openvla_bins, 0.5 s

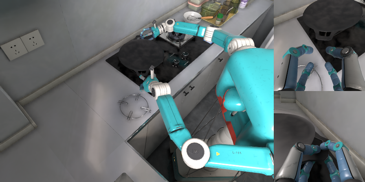R 36 -383 1329, -93 37 5, -5 -27 96, 3, tips 0 -6 116, 12 0 120, 0 11 120, -7 0 118. L 47 -54 1019, -27 -26 93, 64 -77 -2, 42, tips 0 28 123, 27 0 123, 0 -28 123, -27 0 123. Camera 884, 2 -62 -79

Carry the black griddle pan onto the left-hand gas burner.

128 128 128 128 128 128 0 128 128 128 128 128 128 128 128 128 128 128 128 136 170 63 128 133 135 86 128 128 128 128 128 128 128 128 128 128 128 128
